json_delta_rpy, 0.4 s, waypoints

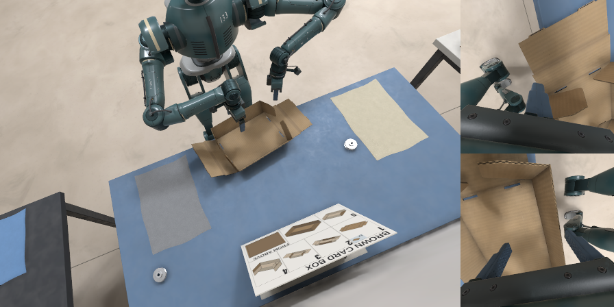R 381 -33 870, 0 0 -100, -99 -12 0, 99. L 333 191 840, 18 -12 -98, 83 -51 22, 0. Base. Camera 945 -194 1776, -43 7 -90, 40 91 -11

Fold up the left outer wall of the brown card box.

{"right": {"position": {"x": 18.4, "y": 2.2, "z": -52.5}, "rotation": {"roll": 0.2, "pitch": -0.1, "yaw": 0.1}}, "left": {"position": {"x": -16.8, "y": 0.7, "z": -36.1}, "rotation": {"roll": -6.6, "pitch": -10.8, "yaw": -6.8}}}
